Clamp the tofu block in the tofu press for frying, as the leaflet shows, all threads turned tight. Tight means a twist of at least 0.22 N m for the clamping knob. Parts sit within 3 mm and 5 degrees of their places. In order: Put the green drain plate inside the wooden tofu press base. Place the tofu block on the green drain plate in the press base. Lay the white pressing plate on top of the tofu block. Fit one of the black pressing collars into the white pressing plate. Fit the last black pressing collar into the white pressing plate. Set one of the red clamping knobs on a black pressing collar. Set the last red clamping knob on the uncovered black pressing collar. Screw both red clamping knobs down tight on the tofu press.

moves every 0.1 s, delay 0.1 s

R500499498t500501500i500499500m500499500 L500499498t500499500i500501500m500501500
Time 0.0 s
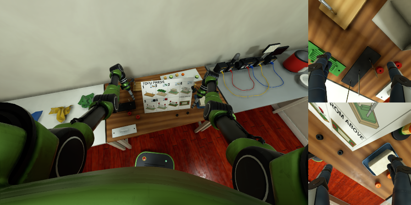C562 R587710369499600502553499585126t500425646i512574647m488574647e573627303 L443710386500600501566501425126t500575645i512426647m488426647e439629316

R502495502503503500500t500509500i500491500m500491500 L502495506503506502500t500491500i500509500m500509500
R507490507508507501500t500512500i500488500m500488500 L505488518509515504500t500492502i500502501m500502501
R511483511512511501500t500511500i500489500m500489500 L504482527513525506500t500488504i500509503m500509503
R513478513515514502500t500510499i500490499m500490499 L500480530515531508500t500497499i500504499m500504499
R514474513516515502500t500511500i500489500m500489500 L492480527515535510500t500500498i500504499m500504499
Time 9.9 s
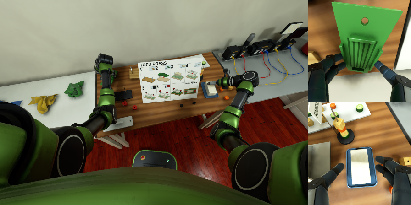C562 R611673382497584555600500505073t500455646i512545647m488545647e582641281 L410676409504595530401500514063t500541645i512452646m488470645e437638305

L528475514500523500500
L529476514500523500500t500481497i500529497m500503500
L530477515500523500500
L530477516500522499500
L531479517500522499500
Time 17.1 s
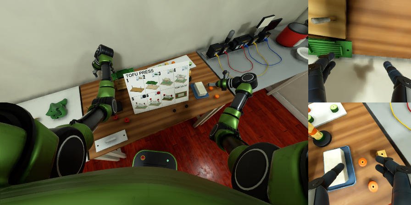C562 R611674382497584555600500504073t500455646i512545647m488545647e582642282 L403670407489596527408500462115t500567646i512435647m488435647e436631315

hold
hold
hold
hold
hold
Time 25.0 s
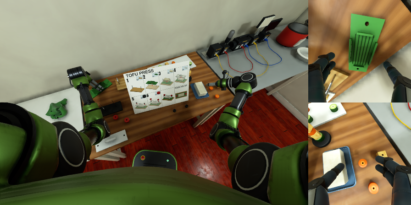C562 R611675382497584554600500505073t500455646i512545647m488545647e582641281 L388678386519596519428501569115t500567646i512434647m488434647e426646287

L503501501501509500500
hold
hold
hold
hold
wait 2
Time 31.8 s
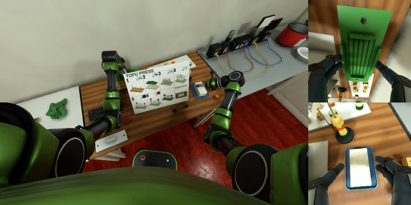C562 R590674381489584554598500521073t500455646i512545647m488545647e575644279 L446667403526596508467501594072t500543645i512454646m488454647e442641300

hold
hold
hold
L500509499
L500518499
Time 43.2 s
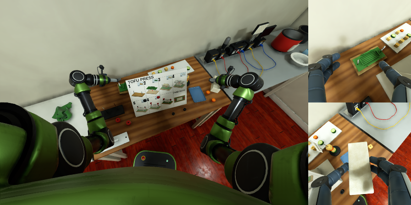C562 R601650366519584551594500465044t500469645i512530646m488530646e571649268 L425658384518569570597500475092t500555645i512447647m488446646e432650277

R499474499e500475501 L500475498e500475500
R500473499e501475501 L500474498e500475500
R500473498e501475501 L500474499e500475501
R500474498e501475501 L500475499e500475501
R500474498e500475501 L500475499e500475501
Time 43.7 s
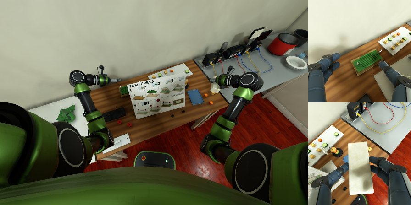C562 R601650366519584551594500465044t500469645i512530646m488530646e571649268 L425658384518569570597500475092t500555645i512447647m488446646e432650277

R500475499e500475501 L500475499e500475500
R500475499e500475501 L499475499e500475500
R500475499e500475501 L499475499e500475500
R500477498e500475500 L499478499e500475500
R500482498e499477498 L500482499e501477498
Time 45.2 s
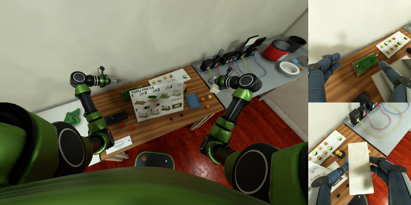C562 R601652366519584551594500465044t500469645i512530646m488530646e571650267 L425660384518569570597500475092t500555645i512447647m488446646e433651276

B501488523
B502485530
B502481537
B503478544
B503474550
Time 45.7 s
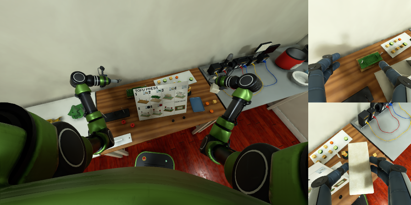C562 R601652366519584551594500465044t500469645i512530646m488530646e571650267 L425660384518569570597500475092t500555645i512447647m488446646e433651276

B503471556
B504469561
B505467566
B505464571
B505462575
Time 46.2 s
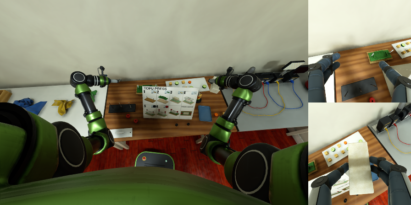C562 R601652366519584551594500465044t500469645i512530646m488530646e571650267 L425660384518569570597500475092t500555645i512447647m488446646e433651276

B506460578
B506459580
B506458583
B507458584
B507458584
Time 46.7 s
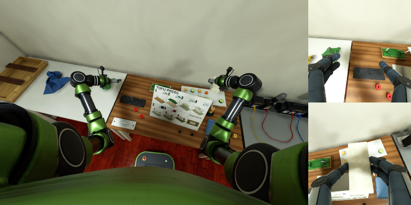C562 R601652367519584551594500465044t500469645i512530646m488530646e570650268 L424660384518569570597500475092t500555645i512447647m488446646e432651277

B507458584
B506458583
B506458582
B506460579
B506461576
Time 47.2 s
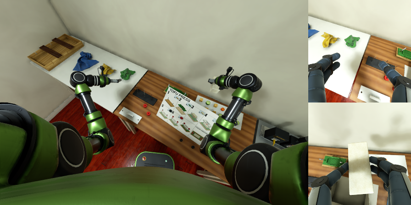C562 R601652367519584551594500465044t500469645i512530646m488530646e570650267 L424660384518569570597500475092t500555645i512447647m488446646e432651276

B505463573
B505465569
B505468564
B504470559
B503473554
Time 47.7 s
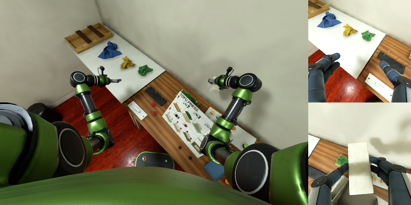C562 R601652366519584551594500465044t500469645i512530646m488530646e570650267 L424660384518569570597500475092t500555645i512447647m488446646e432651276

B503476547
B502480540
B502483533
B501487527
B501490519
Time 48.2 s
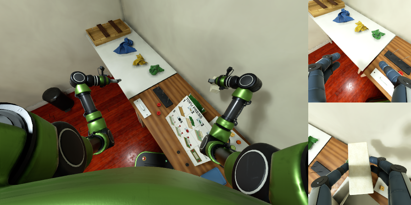C562 R601652366519584551594500465044t500469645i512530646m488530646e570650267 L424660384518569570597500475092t500555645i512447647m488446646e432651276

B501494512
hold
hold
hold
hold
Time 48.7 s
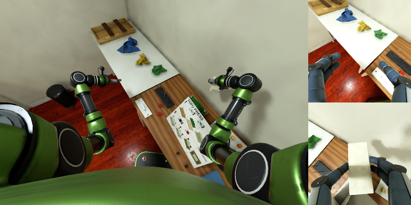C562 R601652366519584551594500465044t500469645i512530646m488530646e570650267 L425660384518569570597500475092t500555645i512447647m488446646e432651276

Ri500493498m500493498
hold
hold
hold
hold
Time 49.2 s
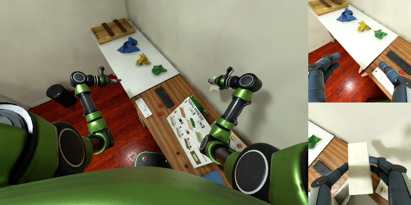C562 R601652366519584551594500465043t500469645i512529646m488529646e570650267 L424660384518569570597500475092t500555645i512447647m488446646e432651276

R499500499500499500500 L500500498500501501500t500499500i500501500m500502500
R499509501500494500500 L506506497501504505500t500490500i500509500m500510500
R499520503500489500500 L512512496501508510500t500487500i500512500m500513500
R500530505500484500500 L519518495502511515500t500488500i500512500m500513500
R500536506501481500500 L521520495502513518500t500488500i500512500m500513500
R499538507501479500500 L523522494502514519500t500488500i500512500m500512500
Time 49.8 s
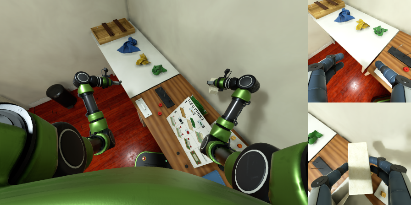C562 R601660368511584553598500479043t500469645i512529646m488529646e572650267 L429665383516570570593513466068t500543645i512458647m488458646e435652274

R498539506500479500500 L522521494502514518500t500497500i500502500m500502500
R498538506500479500500 L521522494502514518500t500494499i500504499m500504499
R498539504500479500500 L520522493502515518500t500499500i500501500m500500501
R497540503500479500500 L520522493501515518500t500496500i500504500m500504500
R496541501500480500500 L520521493501516517500
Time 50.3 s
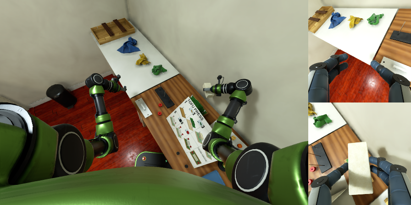C562 R599678371493584555599500512043t500469645i512529646m488529646e575647272 L438675381511571569575539447051t500534645i512466646m488466646e440653271

R494543497500480500500 L520521493501516517500i500502500m500502500
R492544494500480500500 L519521493501516517500t500494499i500504499m500504499
R491542489500483500500 L519521493500516517500t500498500i500502500m500501500
R491537486500486500500 L518520492500517516500t500501500i500501500
R492530485500490499500 L518520492499517516500
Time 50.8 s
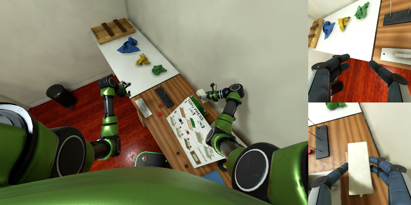C562 R596698370477583550591501540043t500469645i512529646m488529646e578645276 L447685378509573567547557432043t500529645i512470646m488470646e443654268

R494521488500493499500 L517521492499518515500
R496511493 L516521492498518515500
R498503496500498500500 L516520492498518515500
L515520492497518515500
L515520492496518514500
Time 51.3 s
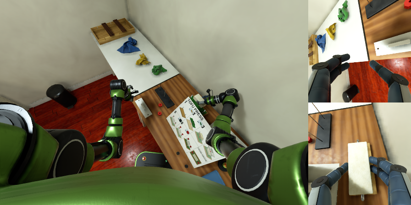C562 R594706366473583548588500548043t500469645i512529646m488529646e578645276 L455694375509577563512562423046t500532645i512469646m488469646e445654268

L515520492495518514500
L515519492495518513500
L514519492494518513500
L513519491493518513500
L513518492493517513500
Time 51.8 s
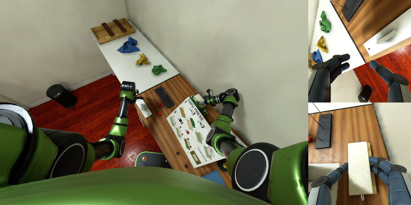C562 R594706366473584548588500548043t500469645i512529646m488529646e578645276 L462704372509584554477555419046t500532645i512469646m488469646e448653271

L513518491492517513500
L513518491492517513500
L512517492491518513500
L511517492491517513500
L510517492490517513500
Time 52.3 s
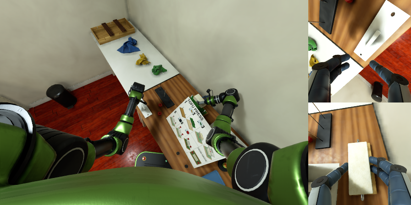C562 R594706366473584548588500548043t500469645i512529646m488529646e578645276 L468712368504591541445536425046t500532645i512469646m488469646e452652276

L510516492490517513500
L510515492490517513500
L509514492490516513500
L507514492491515512500
L505512494492513510500
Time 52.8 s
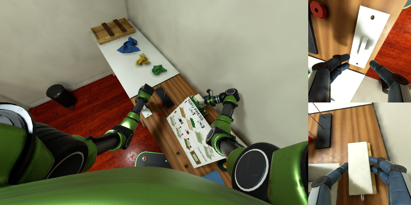C562 R594706366473584548588500548043t500469645i512529646m488529646e578645275 L472720365493596527422512438046t500532645i512469646m488469646e458649282

L504509495494510508500
L502505497496506505500
hold
hold
hold
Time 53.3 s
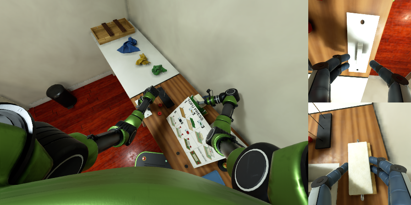C562 R594706366473584548588500548043t500469645i512529646m488529646e578645275 L474723363487597521415500447046t500532645i512469646m488469646e460648285

hold
hold
L498499499
R498498500
hold
L498500499
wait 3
R499511498
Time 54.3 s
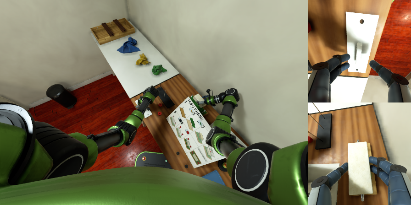C562 R594706366473584548588500548043t500469645i512529646m488529646e578645276 L473723363487597521415500447046t500532645i512469646m488469646e460648285

R499524498
R499532498
R500531499
R500525499
R499520498
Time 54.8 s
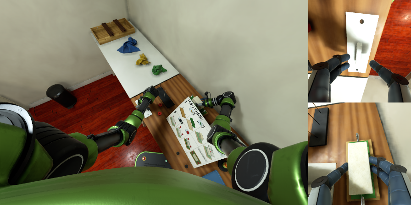C562 R594717366473583548588501548043t500469645i512529646m488529646e580643279 L473723363487597521415500447046t500532645i512469646m488469646e460648285

R499515499 L499499498
R499513498
hold
R499502499
hold
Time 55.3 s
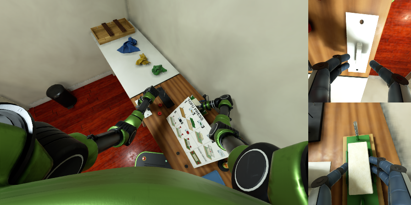C562 R594724366473583548588500548043t500469645i512529646m488529646e581641281 L473723363487597521415500447046t500532645i512469646m488469646e460648284

hold
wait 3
Rt500504499i500497499m500497499 L499508502t500496500i500505500m500505500
Rt500501500i500499500m500499500 L499516504
R499499499t500498500i500501500m500501500 L499522503t500496500
Rt500497500i500503500m500503500 L499521501t500496500i500504500m500504500
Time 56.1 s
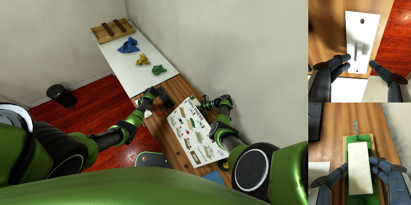C562 R594724366473583548588500548045t500468645i512529646m488530646e582641281 L473727364487597521415500447039t500529645i512473646m488473646e461646287

Rt500496500i500504500m500504500 L499514499t500496500i500504500m500504500
Rt500493500i500509500m500509500 Lt500496500i500504500m500504500
Rt500486500i500514500m500514500 Lt500496500i500504500m500504500
R499496498t500489500 Lt500496500i500504500m500504500
R499484498m500508500 Lt500496500i500504500m500504500
